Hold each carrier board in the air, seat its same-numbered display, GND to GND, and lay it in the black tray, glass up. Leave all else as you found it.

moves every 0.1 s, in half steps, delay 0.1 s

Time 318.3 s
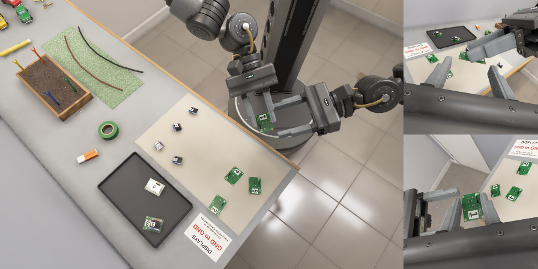C563 R531640324529556422407535490034e451575394 L537642327407534489489501599065e653619372

L452516496
R500500500 L460512497
L476508497
L489504497
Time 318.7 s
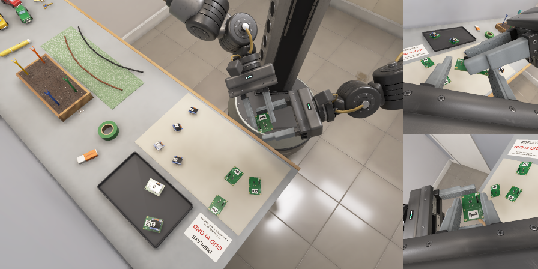C563 R531640324529556422407535490034e451575394 L529645326406534490489500599065e644617372

hold
hold
L501498502500500500460
L501500502502500499460
L500500500502500499460
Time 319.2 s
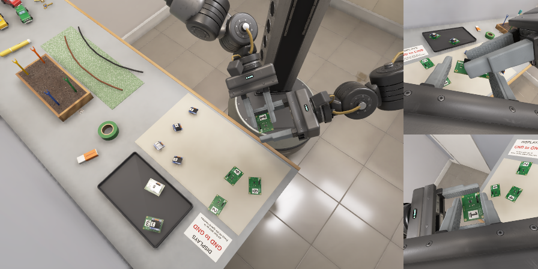C563 R531640324529556422407535490034e451575394 L528645326406534490489500599065e642617372

L502500499500500500460
L502498499498500501490
L500498500500500500490
R501500502500500500512 L500500500500500500490
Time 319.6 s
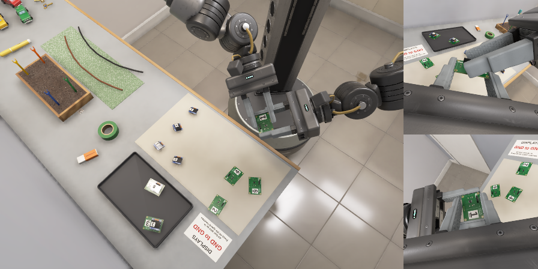C563 R531640324529556422407535490034e451575394 L528645326406534490489500599049e642617372

hold
hold
R500500500
R498498501
R487490509504502500500
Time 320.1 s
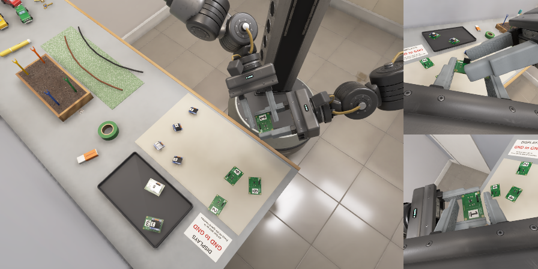C563 R531640324529556422407535490046e451575394 L528645326406534490489500599049e642617372

R473484522510506501496
R446490530512516505500
R422506533514528508500 L501498502
R412524527513534511500
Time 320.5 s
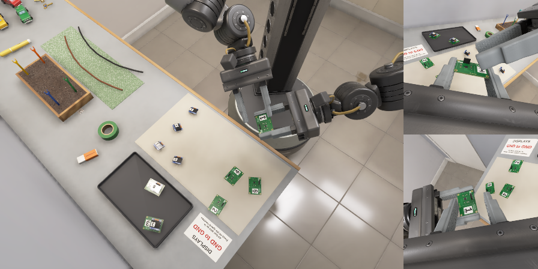C563 R523639329522561424406533499042e447570399 L528645326406534490489500599049e642617372

R410538519511538512500
R410550515510538515500
R413554511510538515500
R412558509509538516500e519512467
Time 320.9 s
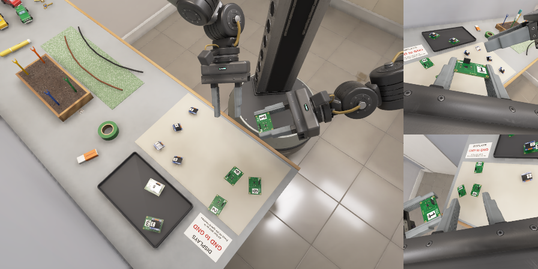C563 R507645333501567426406526522042e447570400 L528645326406534490489500599049e642617372

R410560506508540514500e521522463
R407564505508540514500
R406566503508540514500
R404570500509538516500
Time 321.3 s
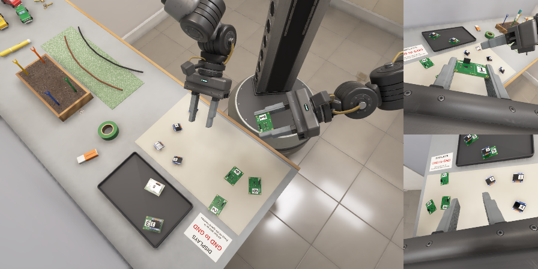C563 R487659334472570435415514551042e452574392 L528645326406534490489500599049e642617372

R401572497507536517500
R401568494505532518500e515544482
R407560492501528515500
R423546492498518513500
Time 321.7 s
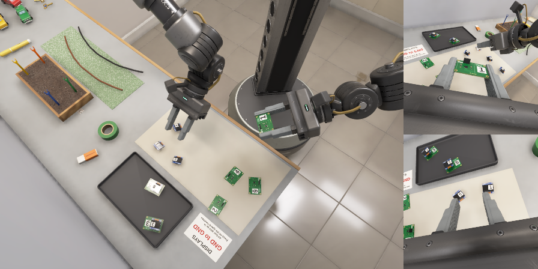C563 R470671333452569445427504568042e456580388 L528645326406534490489500599049e642617372

R445528491497508511500
R472512495
hold
R500500500498500501500
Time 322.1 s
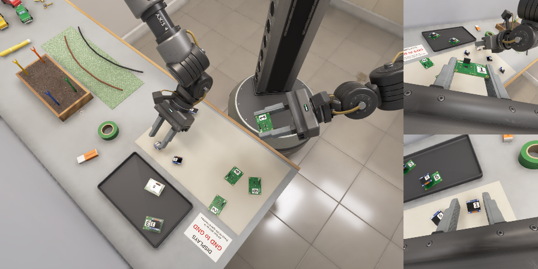C563 R458678332443565449433500574042e456584388 L528645326406534490489500599049e642617372

hold
hold
R499508498
R497516495e499512503
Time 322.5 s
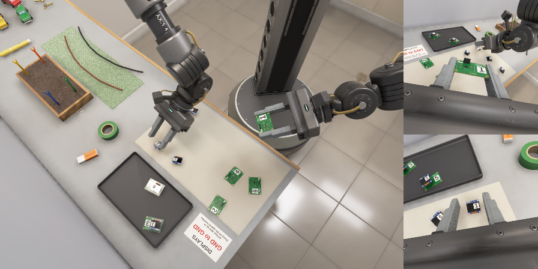C563 R457678332443564448433500574042e456584388 L528645326406534490489500599049e642617372

R494524494e499520507
R492528493
R493524495
R498516496
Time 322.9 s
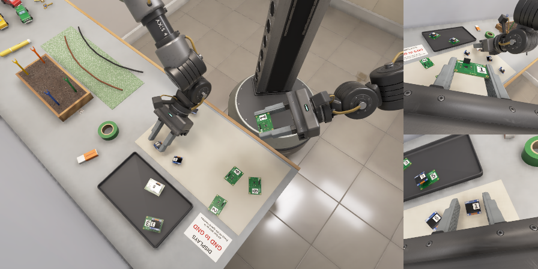C563 R456682330443564449433500574042e456587389 L528645326406534490489500599049e642617372

R502506499
hold
hold
R500498500500500500460
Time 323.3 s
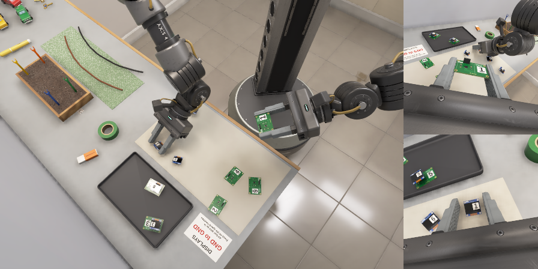C563 R456685330443564449433500574042e457588388 L528645326406534490489500599049e642617372

R500500500500500500460
R500500500500500500460
R500500500500500500464
hold
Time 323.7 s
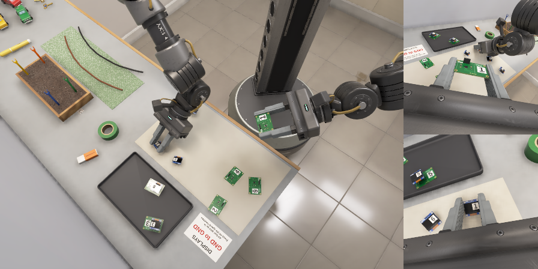C563 R456685330443564449433500574026e457588388 L528645326406534490489500599049e642617372

hold
R502498499 L500502500
R510490490497498495500 L499510498499496503500
R524482478496494489500 L499524494496490505500
R550468466497494479500 L497544490490482507500
R574458460499496473500 L495562487487476509500
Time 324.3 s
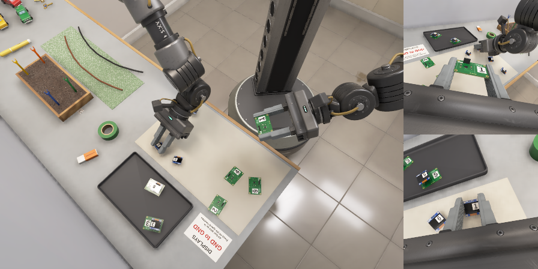C563 R458683328446565447432503573026e456586388 L527647325406532487486501599049e642619374

R593452461503500471500 L494572485485474510500
R598454467505502472500e531476460 L494570485484474509500
R601456472508506473500e541476450 L496556489488478507500
R604458478511508474500 L496538493491484505500e481520524
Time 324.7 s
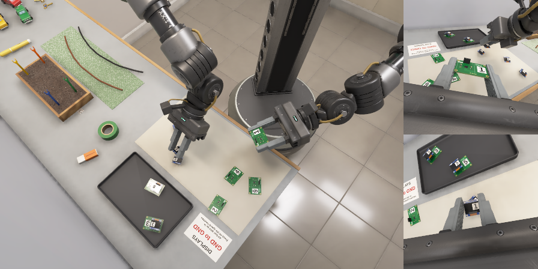C563 R475674320461575447433516572026e459582385 L526661322408524468470509595049e639630382

R606458481512508475500 L498520496495492503500
R608460485513510477500
R608462489514512479500
R611464494515514478500e570468444
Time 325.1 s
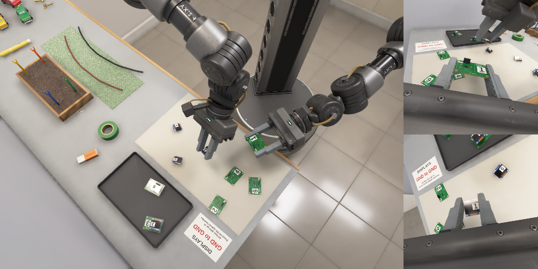C563 R499665316473586456442522578026e471577371 L526666321410521461463512592049e636632386

R611466499515516481500e581444440
R608470505516518484500e591432441 Le498498501
R587480517517520493500e591446450
R559490525514522501500e582462462 Le504504498
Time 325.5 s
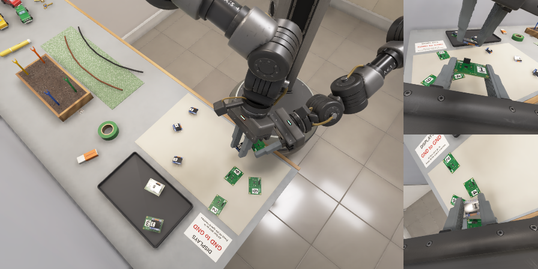C563 R519659316480592466453521586026e484568362 L526666321410521461463512592049e636632386

R527500524510516506500e562474475
R505506518507508508500e536484487
hold
R497502504501502502500
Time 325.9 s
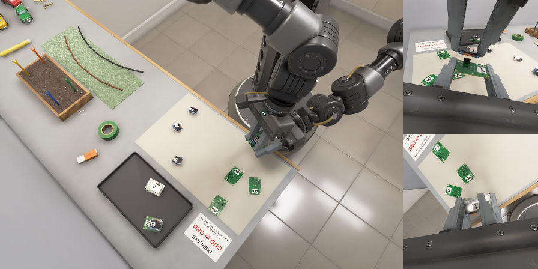C563 R527658320474594476462513592026e497562357 L526666321410521461463512592049e636633385

hold
hold
hold
R500498500
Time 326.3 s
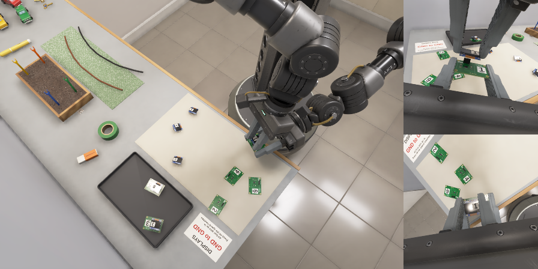C563 R526658321473593476463513592026e498562356 L526666321410521461463512592049e636632386

R498496501503500501500e506486499
R498498501505498504500e516482496
R501502497507498505500e526484493
R503504496
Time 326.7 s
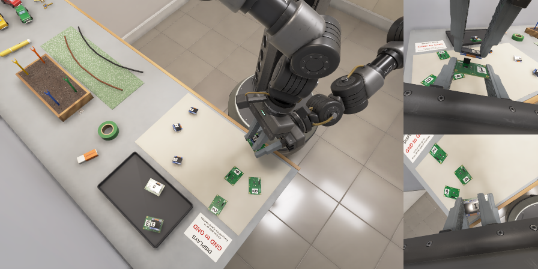C563 R526658321472593478462510592026e501560356 L526666321410521461463512592049e636632386

R501504497
R500504500501500502500
hold
hold
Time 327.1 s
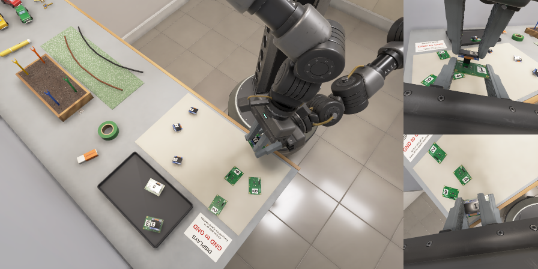C563 R526659320470593480462507592026e503560355 L526666321410521461463512592049e636632386

hold
R501500502
R501502502
R501504502
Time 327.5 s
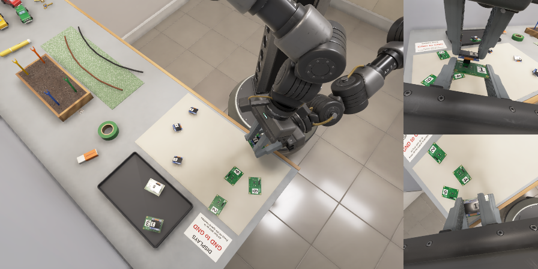C563 R526659320470593480462507592026e503560355 L526666321410521461463512592049e636632386

R500504500
R502504499
R502504499
hold
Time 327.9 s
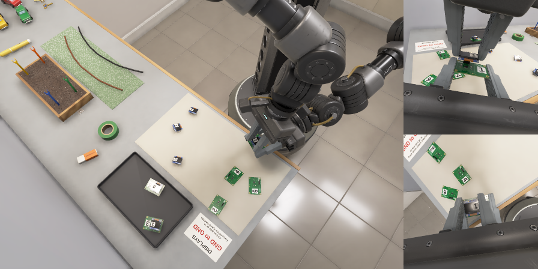C563 R527660320470593480462507592026e503560355 L526666321410521461463512592049e636632386

hold
hold
R500500500
hold
hold
R500504500
R502506499
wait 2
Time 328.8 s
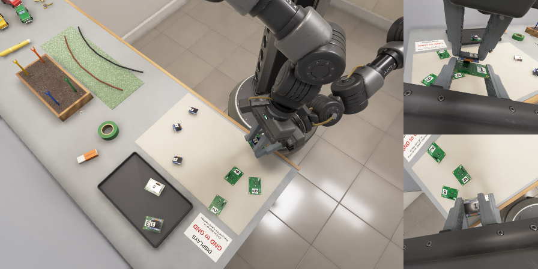C563 R527660320470593480462507592026e503560355 L526666321410521461463512592049e636632386

hold
R500502500
R500500500
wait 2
R502504499
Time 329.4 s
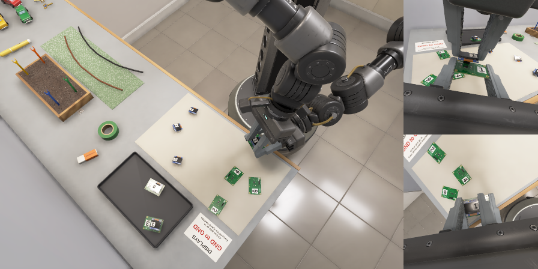C563 R526660320470593480462507592026e503560355 L526666321410521461463512592049e636632386

R502506499
hold
hold
R501504502
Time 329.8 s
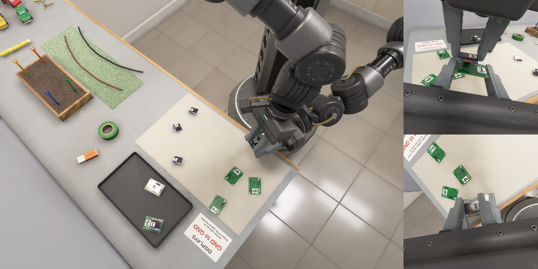C563 R527660320470593480462507592026e503561355 L526666321410521461463512592049e636632386

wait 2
R502506499
R503508501
R503512501
R503516501
R504518500
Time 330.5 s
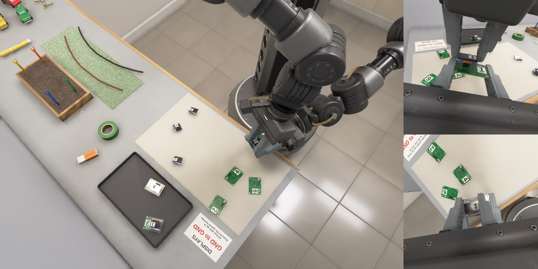C563 R527661320470593480462507592026e504562354 L526667321410522461463512592049e636632386

R504518500
R503516501
R503512501
R499502503
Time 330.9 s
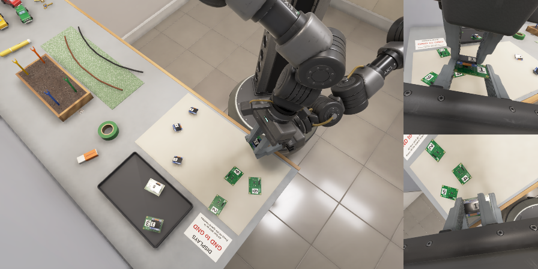C563 R527662320470593480462507592026e504562354 L526667321411522461463512592049e636632386

R496494502
R496494502
R498496501
hold
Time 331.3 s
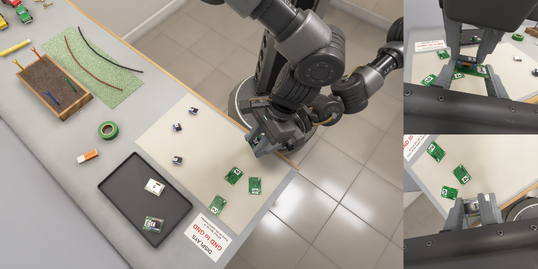C563 R527661320470593480462508592026e503561355 L526666321410521461463512592049e636632386

hold
hold
L503500501500500500514
hold
hold
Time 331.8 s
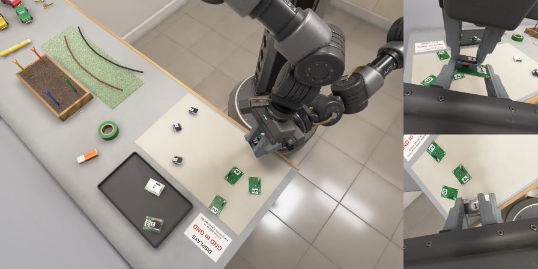C563 R527661320470593480462507592026e503561355 L526666321410521461463512592049e636632386

hold
hold
hold
R498490501
R492476502
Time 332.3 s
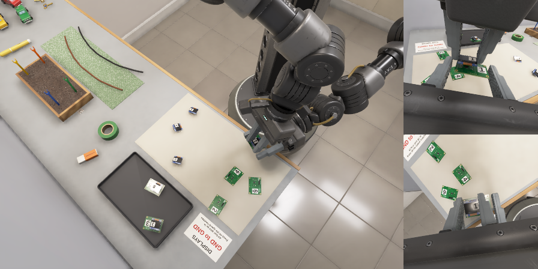C563 R527661320470593480462507592026e503561355 L526666321410521461463512592063e636632386

R470464500499496503500 L503500501
R438460499500492504500 L509498504
R411468496501488506500 L518496508
R398484492499486507500e428482535 L527494512
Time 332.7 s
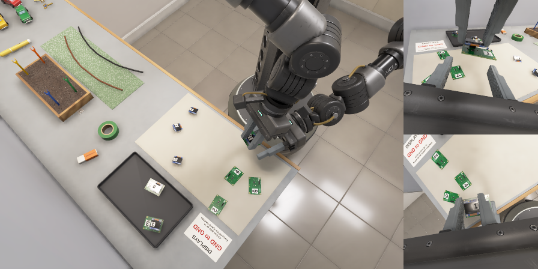C563 R521655320469593479459507591026e497557357 L527666322410521461463512592063e637633386

R391498489499484507500e431492536 L528494514
R391506489500484509500 L524494510
R393512488499484510500e427518542 L515496506
R393518488498484508500e426532545
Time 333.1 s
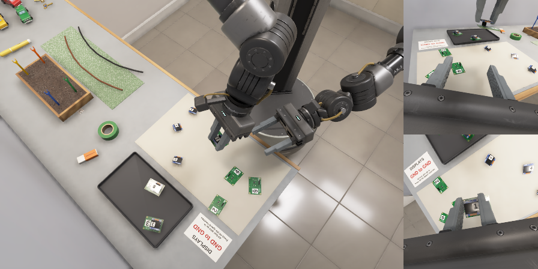C563 R496654318467591476448504585026e479556366 L532664324410521461463512592063e646636386

R393524488498484508500e427542549
R393528488498484508500e435544547
R397530486498484508500e440548549
R399532487498484508500
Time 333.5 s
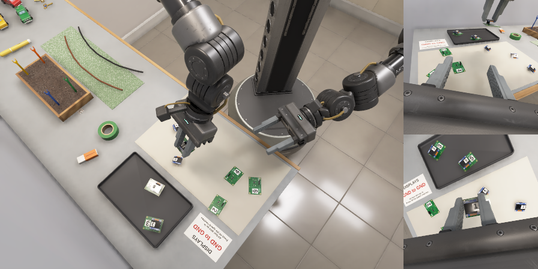C563 R477658315465589472440502580026e469563374 L532664324410521461463512592063e646636386

R400534488498486508500
R400540488498484508500
R406544487497484506500e469538535
R412550489497486506500
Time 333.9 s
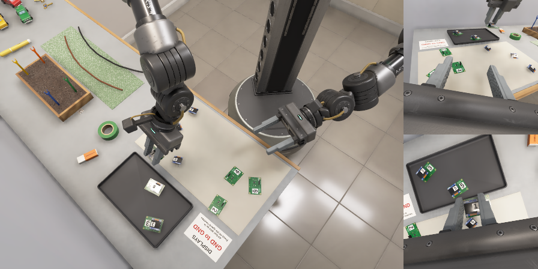C563 R456665313463587467431498573026e460570382 L533664324410521461463512592063e646636386

R431550490496490505500
R457544492497492504500
R482530496
R497514499498498501500
